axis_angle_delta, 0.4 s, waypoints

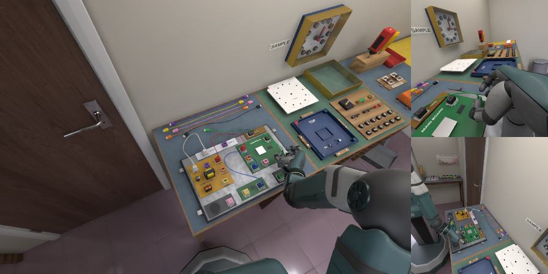R 338 532 39, -15 78 -61, 97 25 8, 11, tips 16 29 107, 17 66 109, 7 43 73. Base. Head 77 58. Camera -45 241 742, 11 51 -85, 98 -22 0

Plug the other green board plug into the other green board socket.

position: -3.6 -0.2 3.1; rotation: -0.51 -0.16 0.84 5.0; gripper: 1.1; thumb: 0.1 -0.1 0.0; index: 0.0 0.0 -0.1; middle: 0.0 0.1 0.1
base: 0.0 0.0 0.0
head: -0.1 0.0
